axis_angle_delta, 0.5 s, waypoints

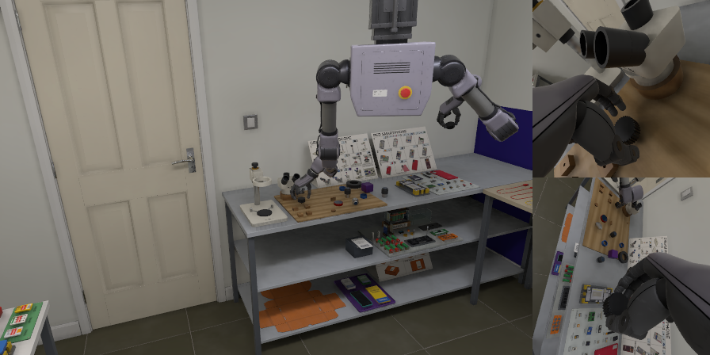R 460 -355 1212, 34 -25 -91, 10 97 -23, 33, tips 16 21 124, 22 69 125, 5 69 125, -12 43 55, -28 40 51. L 398 381 830, 0 0 -100, 15 -99 0, 58, tips 15 -11 124, 24 -84 125, 5 -84 125, -11 -40 67, -27 -37 59. Base. Camera -1581 172 1639, 93 19 -33, 18 -98 -5

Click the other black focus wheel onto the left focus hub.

right position: 0.0 0.1 0.0; gripper: 1.9; thumb: 0.2 3.1 -1.0; index: -0.1 -1.3 -0.3; middle: 0.0 -1.8 -0.8; ring: 0.0 -0.1 0.0; little: 0.0 -0.1 0.0
left position: 0.0 0.0 -0.6; rotation: -0.05 -0.27 -0.96 0.5; gripper: 5.0; thumb: 0.0 -0.5 0.0; index: 0.0 0.5 0.0; middle: 0.0 0.5 0.0; ring: 0.0 0.0 0.0; little: 0.0 0.0 0.0
base: 0.0 0.0 0.0
